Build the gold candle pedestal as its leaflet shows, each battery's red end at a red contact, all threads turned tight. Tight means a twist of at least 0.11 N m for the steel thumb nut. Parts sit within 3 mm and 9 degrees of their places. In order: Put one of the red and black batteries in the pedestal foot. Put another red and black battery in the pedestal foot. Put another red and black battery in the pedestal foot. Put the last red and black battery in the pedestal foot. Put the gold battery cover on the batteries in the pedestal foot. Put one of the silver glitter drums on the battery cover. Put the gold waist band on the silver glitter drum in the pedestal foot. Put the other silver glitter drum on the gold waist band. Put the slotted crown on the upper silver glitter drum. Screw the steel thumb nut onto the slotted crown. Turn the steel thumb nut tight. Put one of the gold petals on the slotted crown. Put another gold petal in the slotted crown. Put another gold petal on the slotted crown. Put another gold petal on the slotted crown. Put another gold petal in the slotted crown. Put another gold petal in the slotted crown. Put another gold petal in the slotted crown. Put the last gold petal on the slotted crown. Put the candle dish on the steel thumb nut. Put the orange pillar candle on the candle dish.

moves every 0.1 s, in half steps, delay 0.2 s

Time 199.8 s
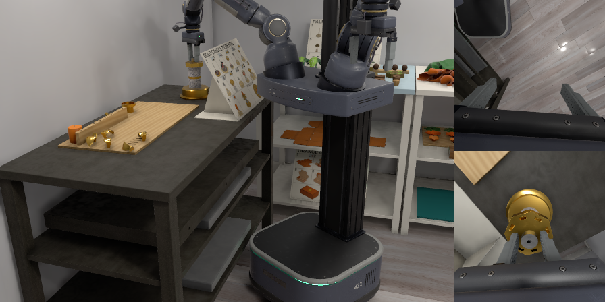C521 R460604818500600500421500561036e478511751 L594567578500600500554500416110e627482644

R502498501501384502500
R502498501500386500500
R502498499500384500500
R502498499500384500500e524480524
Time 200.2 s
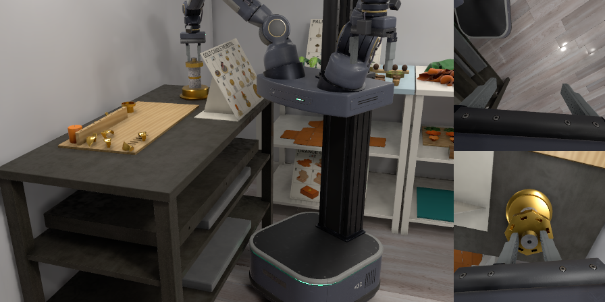C521 R460603818500600500402500483036e484505756 L594567578500600500554500416110e627482644

R502498499500384500500
R502498501501384502500
R502498501501386502500
R502498501500384500500
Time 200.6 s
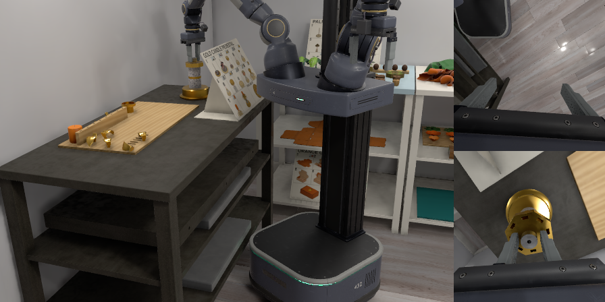C521 R460604818500600500438500421036e488502759 L594567578500600500554500416110e627482644

R502500499500386500500e518492518
R500498500501384502500
R500498500501386502500
R502498501502386499500
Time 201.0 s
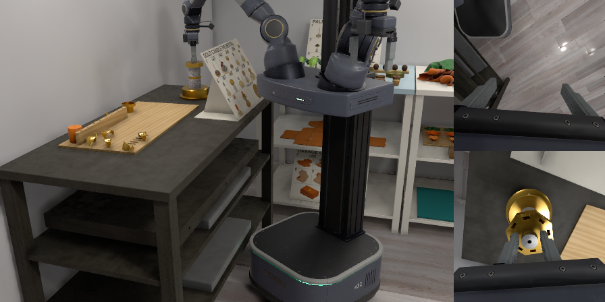C521 R460604818500600499527500404036e494499766 L594567578500600500554500416110e627482644

R502500499502384499500
R502498499501384502500
R502498499501390502500
R502498499500422500500
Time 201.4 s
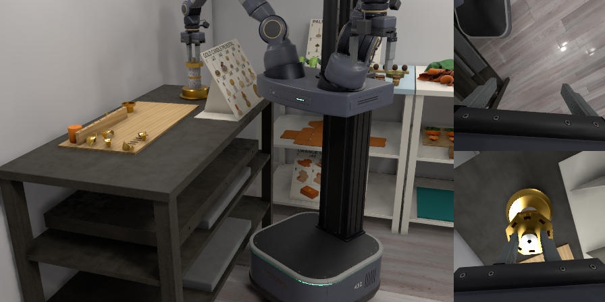C521 R460604818500600500584500446036e497497769 L594567578500600500554500416110e627482644

R502500499500466500500
hold
R502498499500500500464
hold
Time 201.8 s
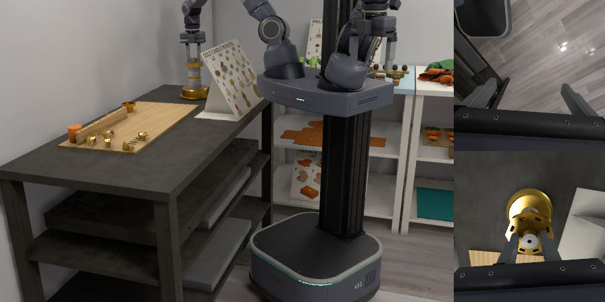C521 R460604818500600500599500489036e500497771 L594567578500600500554500416110e627482644

hold
hold
hold
hold
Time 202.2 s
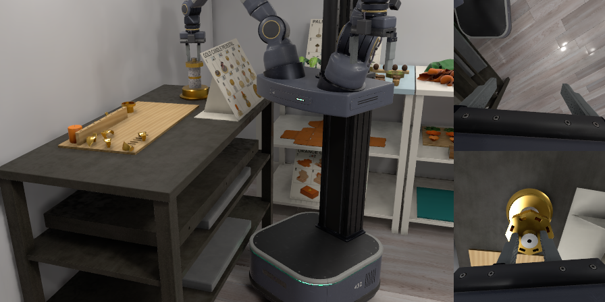C521 R460603818500600500599500488031e500497771 L594567578500600500554500416110e627482644

R502500501500504500500
R502500501500538500500e489502491
R502500501500582500500
R502500501500608500500
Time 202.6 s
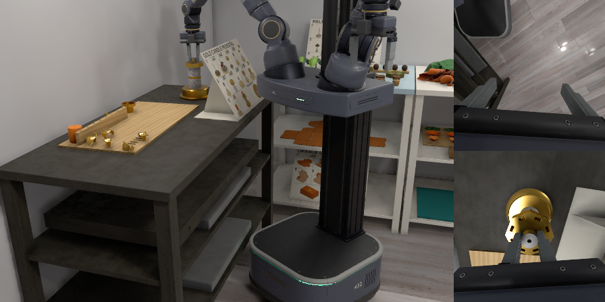C521 R460603818500600500599500485026e500497771 L594567578500600500554500416110e627482644

R502500501500616500500
R502500501500616500500
R502500501498616501500
R502500499498616501500e476512476
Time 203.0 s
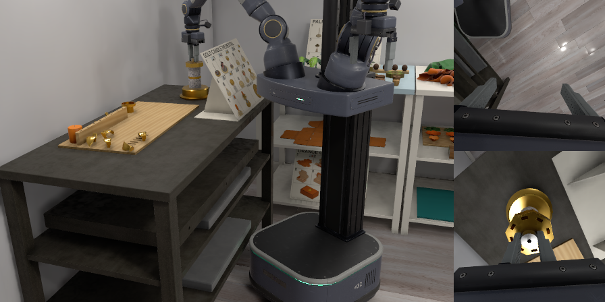C521 R460603818500600500561500421026e497497768 L594567578500600500554500416110e627482644

R502500499500618500500
R502500499499618498500
R502500499498616499500
R504500499498614501500
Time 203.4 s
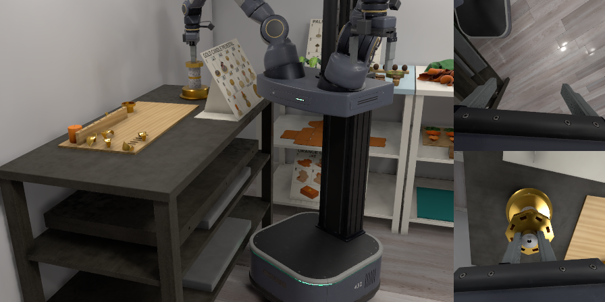C521 R460603818499600500471500404026e491500762 L594567578500600500554500416110e627482644

R502500499498616501500e472520475
R502500499498618501500
R502500499498616501500
R502500499498614501500
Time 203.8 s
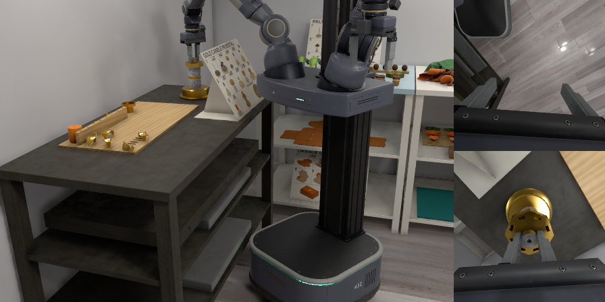C521 R460603818499600500415500447026e488502758 L594567578500600500554500416110e627482644

R502500499498616501500e469528474
R502500499498618501500
R502500499499616498500
R502500499499616498500
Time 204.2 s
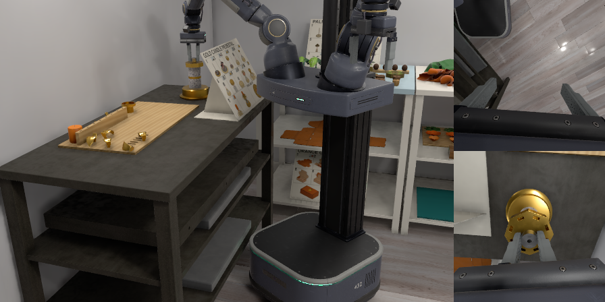C521 R460604818499600500404499527026e482507753 L594567578500600500554500416110e627482644

R502500499500614500500
R502500499498614501500e475536478
R502500499498614501500
R500500500500614500500
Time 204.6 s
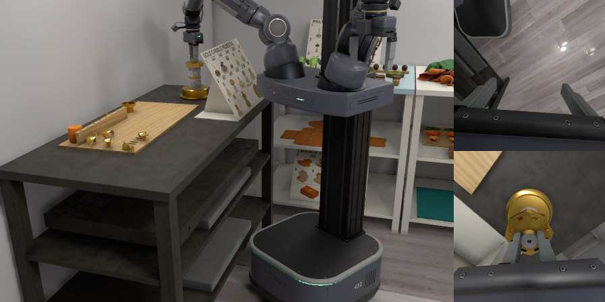C521 R460604818500600500456500590026e477513749 L594567578500600500554500416110e627482644

R500500500499616498500
R500500500498616501500e479536485
R500500500498618501500
R501500502500616500500
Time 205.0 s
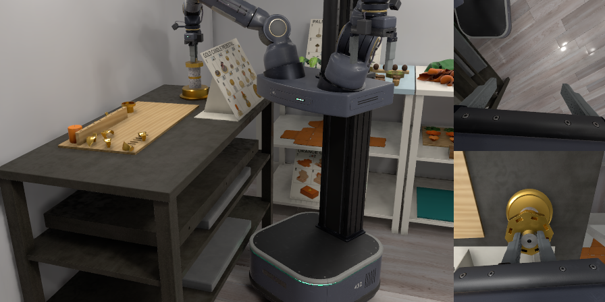C521 R460604818500600500536500593026e472520745 L594567578500600500554500416110e627482644

R501500502500614500500e485532492
R501500502500580500500
R502500501500534500500
hold
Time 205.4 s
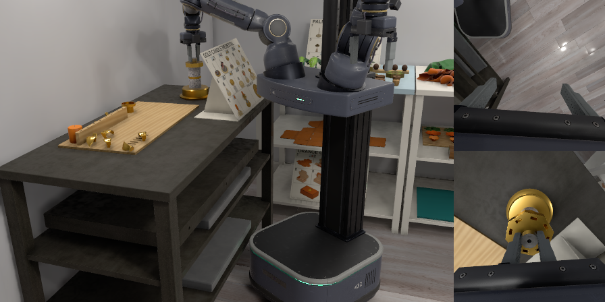C521 R460604818500600500594500535026e468528742 L594567578500600500554500416110e627482644

hold
R502500501500500500510
hold
hold
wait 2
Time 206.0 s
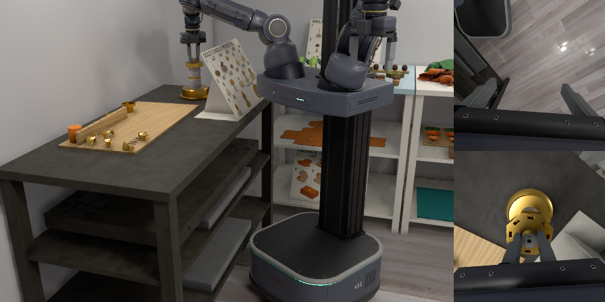C521 R460604818500600500595500532026e468528742 L594567578500600500554500416110e627482644

hold
R502498501500484500500
R502498499500440500500e506486505
R502498499500402500500
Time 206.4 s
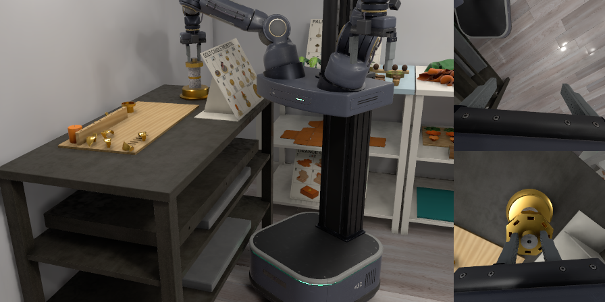C521 R460604818500600500594500535036e468528742 L594567578500600500554500416110e627482644

R502498499500386500500e514472511
R502498501500382500500
R502498501500384500500
R502498499501382502500e519466515
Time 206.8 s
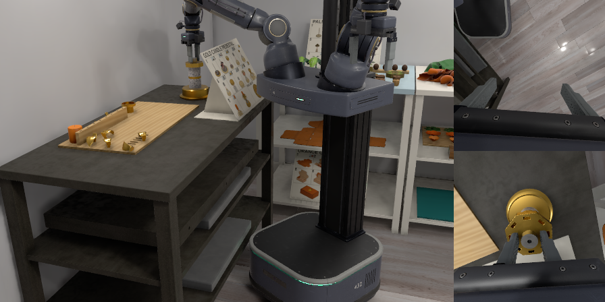C521 R460604818500600500554500584036e470524744 L594567578500600500554500416110e627482644

R502498499501382502500
R502500499500384500500
R502498501500384500500e523470520
R502498501500384500500
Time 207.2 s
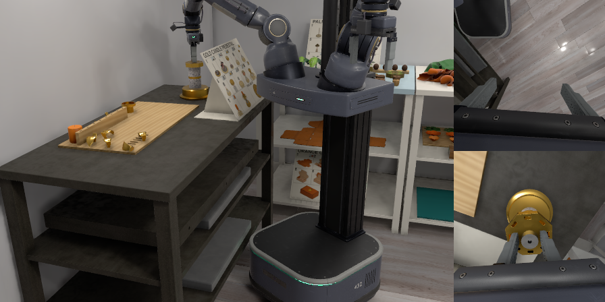C521 R460604818499600500473500596036e474517746 L594567578500600500554500416110e627482644

R502498501500384500500
R502498501500384500500
R502498499500382500500e525472522
R502498499501384502500
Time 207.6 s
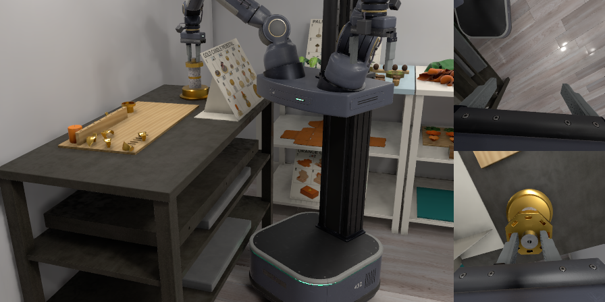C521 R460604818500600500411500545036e479510751 L594567578500600500554500416110e627482644

R502498499501384502500
R502498501500384500500
R502498501500386500500e521484523
R500498500500384500500
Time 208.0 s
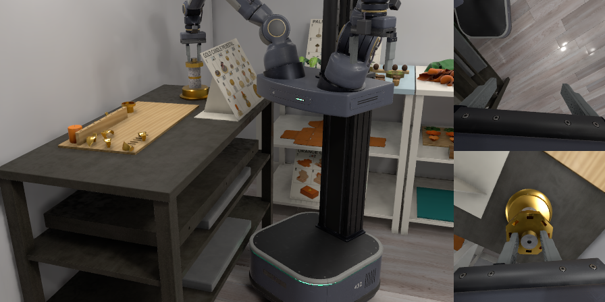C521 R460604818499600500407499464036e485504756 L594567578500600500554500416110e627482644

R502500499500382500500
R502498501501382502500
R502498501501386502500
R502498499500386500500
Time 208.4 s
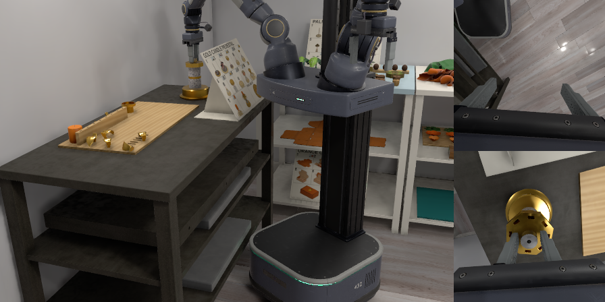C521 R460604818500600500465500407036e490501761 L594567578500600500554500416110e627482644

R502498499502384499500e515492516
R502498499501384502500
R502498499501382502500
R502500501500386500500
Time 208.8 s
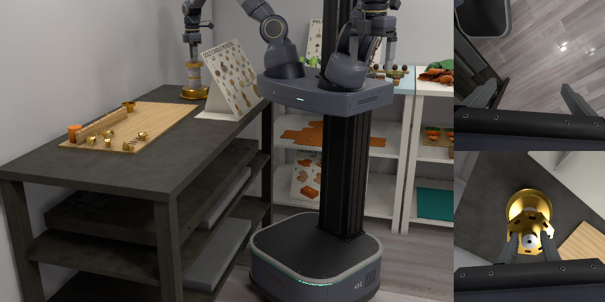C521 R460604818500600500555500416036e496498767 L594567578500600500554500416110e627482644

R500500500500386500500
R500498500500402500500
R502498499501444502500
R502498499501482502500
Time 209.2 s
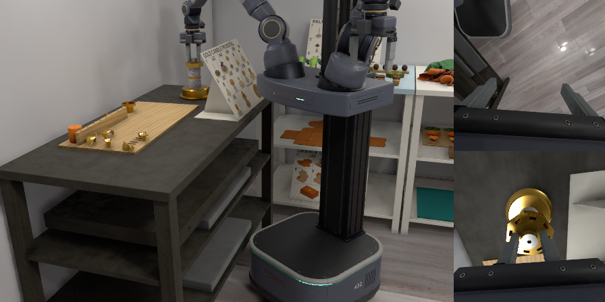C521 R460604818500600499596500472036e498497770 L594567578500600500554500416110e627482644

hold
R502498499500500500464
hold
hold
hold
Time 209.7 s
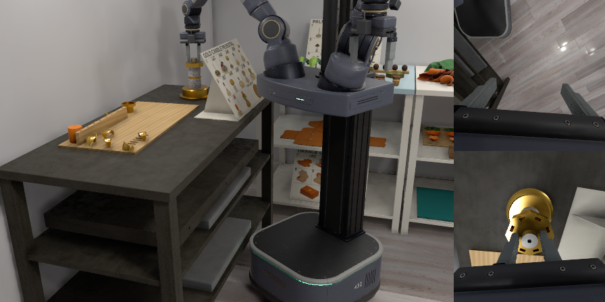C521 R460604818499600500599500488036e500497771 L594567578500600500554500416110e627482644

hold
hold
R502500501500518500500
R502500501500562500500
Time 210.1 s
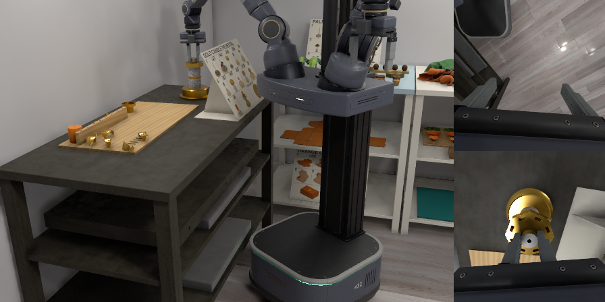C521 R460604818500600500599500488026e500497771 L594567578500600500554500416110e627482644

R502500501500598500500e482506480
R502500501500614500500
R502500501499614498500
R502500501499616498500
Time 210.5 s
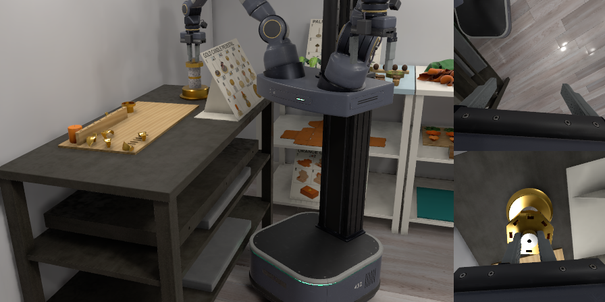C521 R460604818499600500576501435026e497497768 L594567578500600500554500416110e627482644

R502500501499618498500
R502500501498618501500
R502500499498616501500e476514476
R502500499498616499500
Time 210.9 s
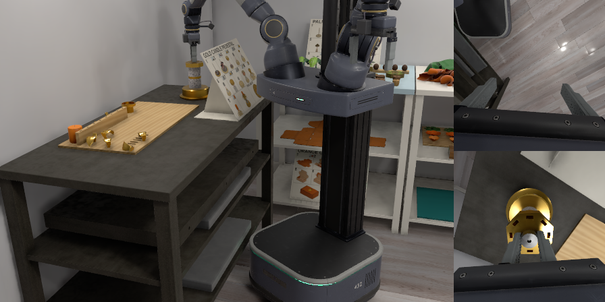C521 R460604818500600500513500401026e494498765 L594567578500600500554500416110e627482644

R504500499498614499500
R504500499499618498500
R504500499500618500500e471520473
R502500499500616500500
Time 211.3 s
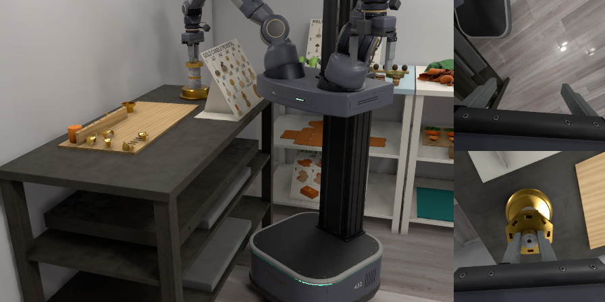C521 R460604818500600500428500431026e488502759 L594567578500600500554500416110e627482644

R502500499498614501500
R502500499498614501500
R502500499500616500500e469530474
R502500499500616500500
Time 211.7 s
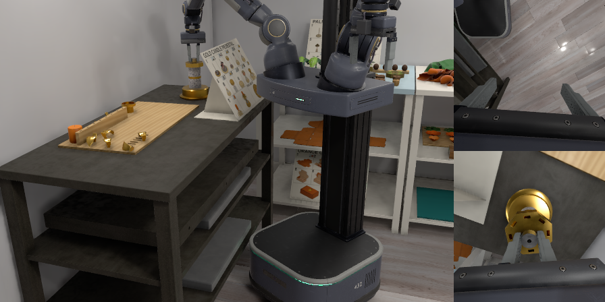C521 R460604818499600500400499507026e483507754 L594567578500600500554500416110e627482644

R502500499500616500500
R502500499498616501500
R502500499498616501500e473538479
R502500499498618499500
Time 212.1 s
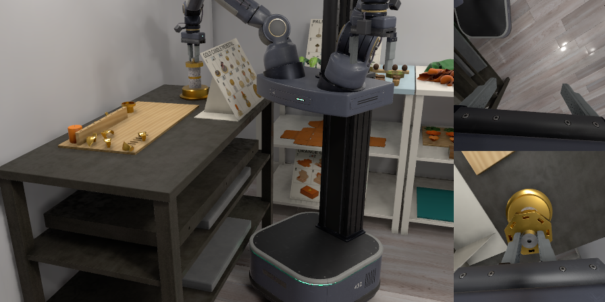C521 R460604818499600500430499572026e478511750 L594567578500600500554500416110e627482644

R502500499499618498500
R500500500499614498500
R500500500500616500500e479536485
R500500500500616500500
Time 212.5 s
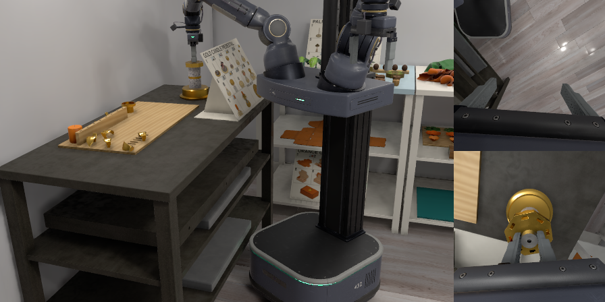C521 R460604818500600500507500600026e473518746 L594567578500600500554500416110e627482644

R501500502500616500500
R501500502500618500500e483534491
R501500502500598500500
R501500502500556500500
